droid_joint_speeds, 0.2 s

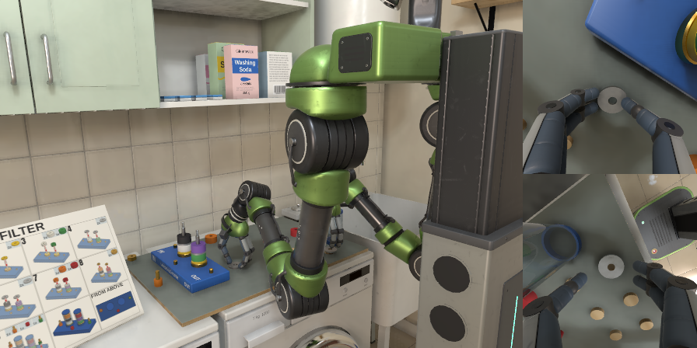R joints -16 -3 136 -25 -99 -151, 431 -168 62, 0 0 -100, -91 41 0, 64, tips 0 -41 145, 12 40 147, -12 40 147. L joints -16 11 113 -26 -91 -146, 544 135 32, 2 0 -100, 90 43 1, 31, tips 0 25 146, 12 -23 147, -12 -24 147. Torso joints 566. Base. Camera -416 737 546, 79 -58 -21, -60 -80 -3

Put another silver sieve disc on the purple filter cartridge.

[0.00, 0.00, 0.00, 0.00, 0.00, 0.00, 0.49, 0.000, 0.000, 0.000, 0.000, 0.000, 0.000, 0.000, 0.000, 0.000, -0.13, -0.40, 0.49, -0.14, -0.16, 0.16, 0.78, 0.000, 0.000, 0.000, 0.000, 0.000, 0.000, 0.000, 0.000, 0.000, 0.000, 0.000, 0.000, 0.00]
